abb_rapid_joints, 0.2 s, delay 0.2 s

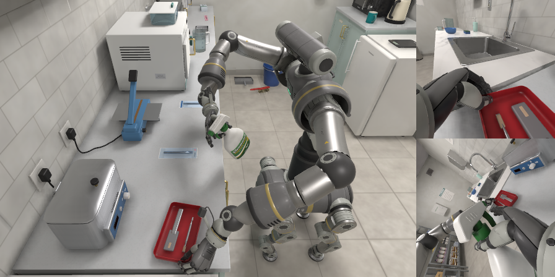R joints 129 8 -124 94 -128 -33 -24, 495 226 207, -74 67 1, 63 70 -33, 81, tips 10 17 107, 20 110 92, 3 115 97, -9 47 97, -18 43 87. L joints -32 104 16 85 -152 29 -25, 633 621 18, 68 -13 -72, -19 -98 0, 0, tips 13 -33 104, 20 -45 104, 5 -44 105, -8 -35 47, -18 -35 43. Torso joints 202. Camera 555 977 803, 0 -76 -65, -100 0 0
T_ROB_R: MoveAbsJ [129.1,7.6,-124.1,93.8,-128.4,-33.2,-24.3], vmax, fine, tool0;
T_ROB_R: g_MoveTo 80.6;
T_ROB_R: Set_thumb [10.5,17.2,107.1];
T_ROB_R: Set_index [20.0,110.0,92.2];
T_ROB_R: Set_middle [3.1,115.0,97.2];
T_ROB_R: Set_ring [-9.1,46.6,97.0];
T_ROB_R: Set_little [-17.8,43.3,86.9];
T_ROB_L: MoveAbsJ [-32.3,104.0,15.9,85.1,-152.4,29.2,-25.3], vmax, fine, tool0;
T_ROB_L: g_MoveTo 0.0;
T_ROB_L: Set_thumb [12.5,-33.2,103.6];
T_ROB_L: Set_index [19.9,-44.6,103.8];
T_ROB_L: Set_middle [5.0,-44.2,105.1];
T_ROB_L: Set_ring [-8.0,-35.1,46.9];
T_ROB_L: Set_little [-18.4,-35.3,42.7];
Set_torso [202.5];

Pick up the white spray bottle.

T_ROB_R: MoveAbsJ [128.0,5.4,-123.2,90.8,-132.9,-34.3,-17.7], vmax, fine, tool0;
T_ROB_R: g_MoveTo 67.7;
T_ROB_R: Set_thumb [14.5,37.7,104.2];
T_ROB_R: Set_index [19.9,109.7,92.3];
T_ROB_R: Set_middle [3.1,114.3,97.5];
T_ROB_R: Set_ring [-9.1,36.2,91.8];
T_ROB_R: Set_little [-16.2,35.1,82.8];
T_ROB_L: MoveAbsJ [-32.7,104.1,16.0,85.0,-152.5,29.2,-24.9], vmax, fine, tool0;
T_ROB_L: Set_thumb [13.8,-45.5,99.0];
T_ROB_L: Set_index [19.0,-40.9,102.4];
T_ROB_L: Set_middle [4.3,-37.1,101.5];
T_ROB_L: Set_ring [-8.1,-34.8,47.1];
T_ROB_L: Set_little [-18.1,-35.3,42.7];
